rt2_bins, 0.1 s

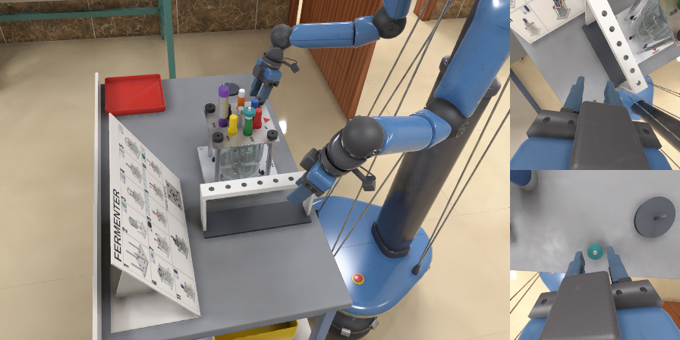R 413 -285 40, 30 6 -95, 20 -98 0, 44. L 479 298 229, 33 -28 -90, -65 -76 0, 40. Base. Camera 778 896 959, -21 -66 -72, -97 24 7

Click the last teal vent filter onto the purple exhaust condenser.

0 129 128 124 128 128 127 136 128 128 128 128 128 128 147 128 128 128
